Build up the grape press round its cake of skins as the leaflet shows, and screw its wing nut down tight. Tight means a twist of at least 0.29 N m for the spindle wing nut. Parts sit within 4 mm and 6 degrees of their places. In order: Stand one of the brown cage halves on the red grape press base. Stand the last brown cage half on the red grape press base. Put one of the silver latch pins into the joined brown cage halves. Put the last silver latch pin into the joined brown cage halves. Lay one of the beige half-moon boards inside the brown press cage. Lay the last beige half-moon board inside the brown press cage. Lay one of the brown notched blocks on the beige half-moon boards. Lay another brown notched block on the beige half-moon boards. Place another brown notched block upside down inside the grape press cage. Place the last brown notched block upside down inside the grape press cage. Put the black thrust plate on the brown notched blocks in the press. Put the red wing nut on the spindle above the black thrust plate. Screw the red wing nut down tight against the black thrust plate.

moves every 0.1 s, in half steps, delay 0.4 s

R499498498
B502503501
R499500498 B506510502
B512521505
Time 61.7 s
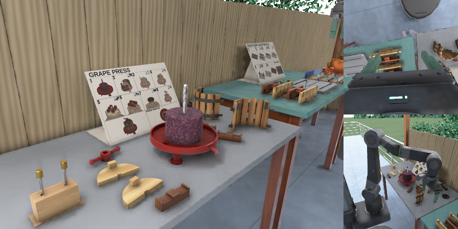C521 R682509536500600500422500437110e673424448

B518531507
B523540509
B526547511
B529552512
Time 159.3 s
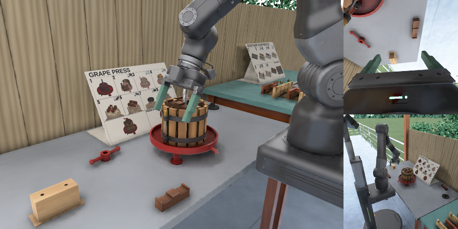C521 R500557406467588467571500429110e571427410

R511554453484408500500
R513566457486410499500
R513582461486414496500
R510590467490428494500
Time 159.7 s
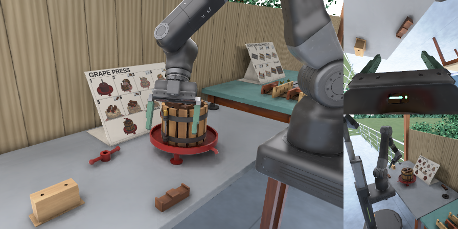C521 R501564394494583444599500489110e554434412

R507588480494452497500
R506570490497474499500
R504548498500490500500
R502528499500498500500
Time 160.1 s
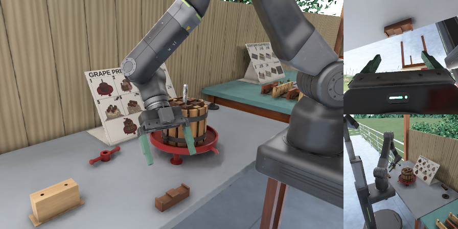C521 R503580385534576445585500552110e529450407

hold
hold
R503498501
hold
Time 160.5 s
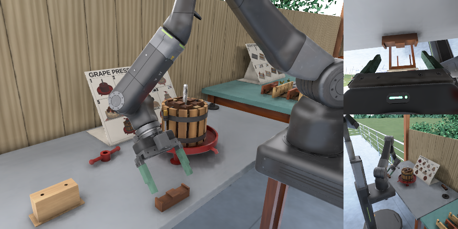C521 R503594383545574450574500567110e516465402

hold
R502512499
R504524498
R503534501
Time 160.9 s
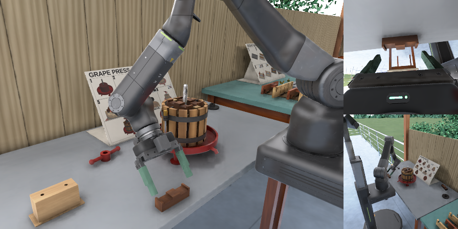C521 R503595383545574450575500567110e515466402

R503536501
R503532501
R503522501
R503510501
hold
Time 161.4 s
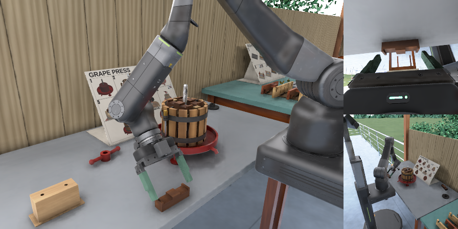C521 R503600383545574450574500567110e513470402

hold
R502498499500500500460
R502498499500500500460
R500500500500500500460
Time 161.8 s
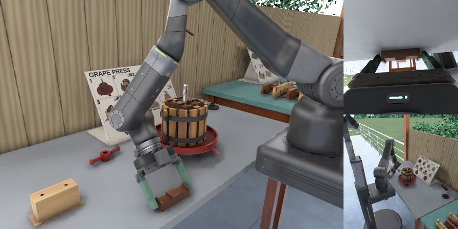C521 R503605383545574450575500567110e510474401

R501500502500500500460
R503496501501500502490
R503484501501500502490
R502472499500500500490
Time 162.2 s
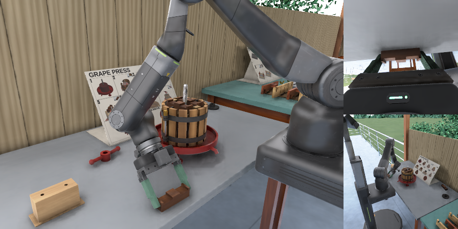C521 R503605383545574450575500567098e510474401

R502470499
R503474501
R503484501
hold
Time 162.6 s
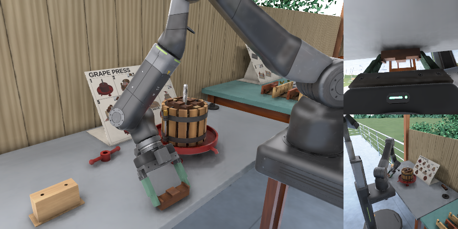C521 R503603383544575450575500567097e511473401

hold
hold
hold
R495488498507504508500
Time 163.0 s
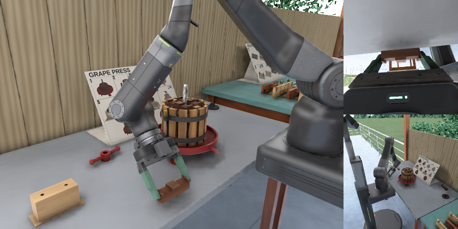C521 R503599383545574450575500567097e514469402

R484480495518512516500
R470482491535522527500
R459490488551530536500
R458494489556532536500
R459498492556530531500
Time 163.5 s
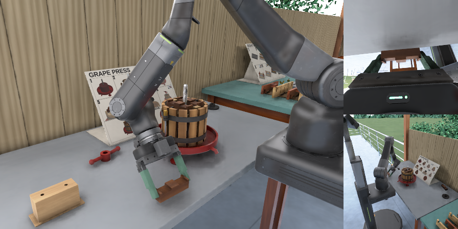C521 R502597383541578452576500565097e515467401

R460500494555528529500
R462502493555528525500
R465502494552526520500
R466504496555528518500
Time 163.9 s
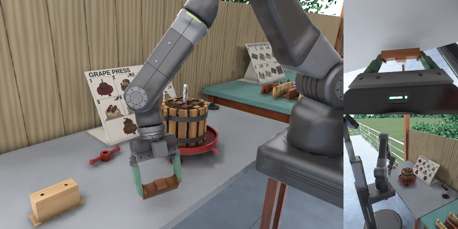C521 R494596381513597479589499546097e526456390

R463506495569534517500
R460510494574536515500
R464512492569532510500
R473516496557526505500
